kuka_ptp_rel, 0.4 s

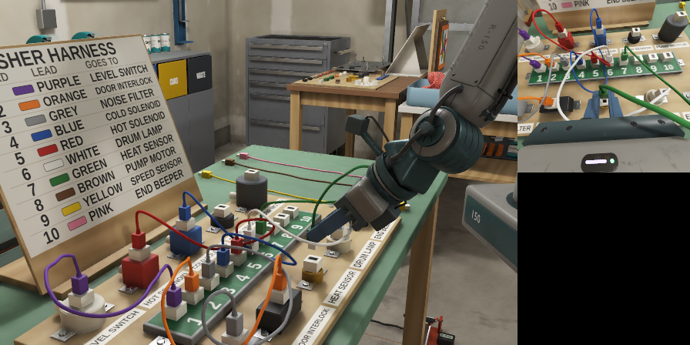R joints -56 29 -24 127 -79 32 -40, 516 141 92, 61 -38 -69, -53 -85 1, 15. Torso joints 524. Base. Camera 672 871 417, -9 -95 -30, -100 9 0

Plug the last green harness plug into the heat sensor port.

PTP_REL {A1 -0.25, A2 1.77, A3 -0.65, A4 -0.17, A5 -0.05, A6 -2.10, A7 1.06}
GRIP(0.0)
